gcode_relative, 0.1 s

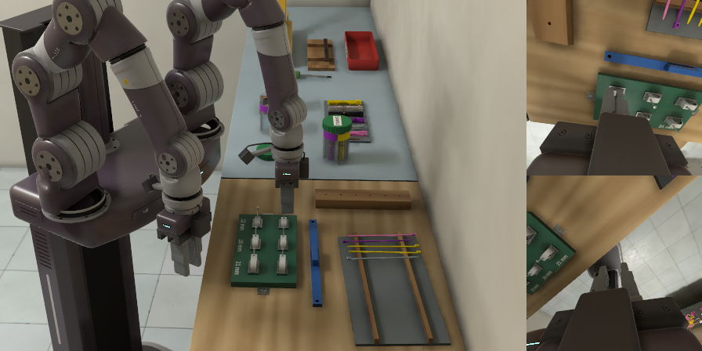R 306 -167 117, 1 0 -100, 0 -100 0, 24. L 310 176 60, 1 1 -100, 50 -87 0, 5. Base. Camera 1016 -1020 920, -47 73 -49, 84 54 0

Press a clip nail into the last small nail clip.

T2 G91 G1 X0.3 Y0.2 Z-1.0 A0.0 B0.0 C0.0 S0.0
